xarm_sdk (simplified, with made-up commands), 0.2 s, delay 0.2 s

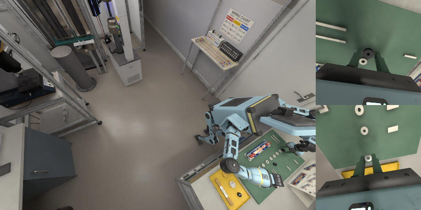R 476 -304 899, 0 -1 -100, 100 0 0, 20. L 487 224 850, 0 0 -100, 100 0 0, 40. Base. Camera 24 -1031 1997, -42 26 -87, 46 89 5
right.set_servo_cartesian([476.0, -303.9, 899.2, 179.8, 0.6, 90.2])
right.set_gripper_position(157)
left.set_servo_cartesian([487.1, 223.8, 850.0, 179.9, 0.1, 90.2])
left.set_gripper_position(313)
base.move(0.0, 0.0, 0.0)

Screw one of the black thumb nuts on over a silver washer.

right.set_servo_cartesian([424.7, -222.8, 911.0, 179.9, 0.5, 90.2])
right.set_gripper_position(0)
left.set_servo_cartesian([487.1, 224.1, 849.9, 179.8, 0.2, 90.2])
